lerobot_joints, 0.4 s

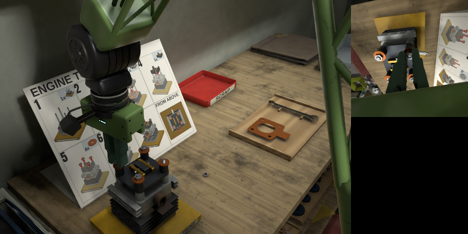R joints -17 14 126 0 40 -102, 583 159 173, 0 0 -100, 88 48 0, 12. Torso joints 559. Base. Camera 65 285 614, 76 -37 -54, -44 -90 -1
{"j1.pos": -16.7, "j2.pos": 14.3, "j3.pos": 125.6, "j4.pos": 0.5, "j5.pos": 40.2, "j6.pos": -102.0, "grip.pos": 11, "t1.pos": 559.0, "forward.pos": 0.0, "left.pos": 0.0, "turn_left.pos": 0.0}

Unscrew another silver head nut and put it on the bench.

{"j1.pos": -16.6, "j2.pos": 14.2, "j3.pos": 125.6, "j4.pos": 0.3, "j5.pos": 40.2, "j6.pos": -140.0, "grip.pos": 0, "t1.pos": 559.0, "forward.pos": 0.0, "left.pos": -0.2, "turn_left.pos": 0.0}
